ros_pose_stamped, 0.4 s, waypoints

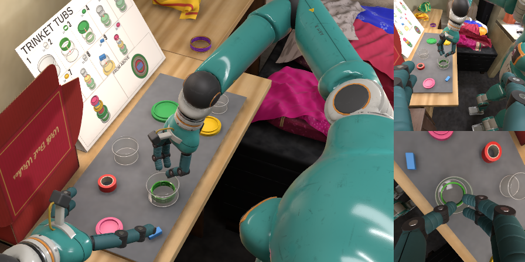R 412 -226 94, 29 10 -95, 78 -60 18, 8, tips 0 -13 145, 12 12 147, -12 12 147. L 394 78 305, -18 -89 -43, -98 16 7, 126, tips 0 75 145, 12 -74 147, -12 -74 147. Base. Camera 80 581 1048, 22 -68 -70, -95 -32 1
right_pose: {position: {x: 0.4120, y: -0.2263, z: 0.0936}, orientation: {x: 0.880, y: 0.448, z: 0.155, w: 0.024}}
right_gripper: {position: 0.0079}
right_thumb: {thumb_x: 0.0000, thumb_y: -0.0127, thumb_z: 0.1453}
right_index: {index_x: 0.0115, index_y: 0.0123, index_z: 0.1465}
right_middle: {middle_x: -0.0115, middle_y: 0.0123, middle_z: 0.1466}
left_pose: {position: {x: 0.3940, y: 0.0775, z: 0.3049}, orientation: {x: 0.560, y: -0.632, z: 0.324, w: 0.426}}
left_gripper: {position: 0.1261}
left_thumb: {thumb_x: 0.0000, thumb_y: 0.0751, thumb_z: 0.1454}
left_index: {index_x: 0.0115, index_y: -0.0741, index_z: 0.1465}
left_middle: {middle_x: -0.0115, middle_y: -0.0741, middle_z: 0.1465}
base: {forward: 0.0000, left: 0.0000, turn_left: 0.000}

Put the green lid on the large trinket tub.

right_pose: {position: {x: 0.4051, y: -0.2293, z: 0.0982}, orientation: {x: 0.898, y: 0.406, z: 0.154, w: -0.068}}
right_gripper: {position: 0.0080}
right_thumb: {thumb_x: 0.0000, thumb_y: -0.0128, thumb_z: 0.1453}
right_index: {index_x: 0.0115, index_y: 0.0115, index_z: 0.1464}
right_middle: {middle_x: -0.0115, middle_y: 0.0115, middle_z: 0.1465}
left_pose: {position: {x: 0.3941, y: 0.0776, z: 0.3047}, orientation: {x: 0.560, y: -0.632, z: 0.324, w: 0.426}}
base: {forward: -0.0001, left: 0.0000, turn_left: 0.000}
